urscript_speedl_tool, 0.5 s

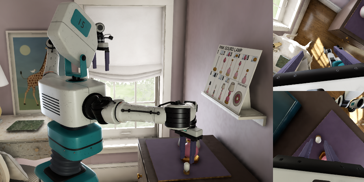R 242 607 1068, 0 100 0, -63 0 77, 46. L -238 248 1612, 0 100 0, 70 0 -72, 128. Base. Camera 1544, 0 25 97, 100 0 0

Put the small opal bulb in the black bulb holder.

speedl(in_tool([0.000, 0.001, 0.072, 0.00, 0.00, 0.00]), a=5) # right
rq_move(164) # right
speedl(in_tool([0.000, 0.000, 0.000, 0.00, 0.00, 0.00]), a=5) # left
rq_move(0) # left
set_base([0.000, 0.000, 0.000])
